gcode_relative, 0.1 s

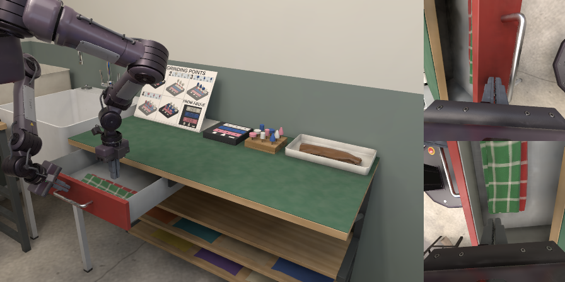R 364 -127 828, 0 1 -100, 100 4 0, 3. L 267 34 764, 70 3 -71, -71 -3 -71, 2. Base. Camera -328 -1004 1404, 76 52 -38, 57 -82 2

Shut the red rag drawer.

T1 G91 G1 X0.0 Y0.0 Z0.0 A0.0 B0.0 C0.0 S6.6
T2 G91 G1 X1.1 Y-0.9 Z0.1 A0.0 B0.0 C0.0 S6.1
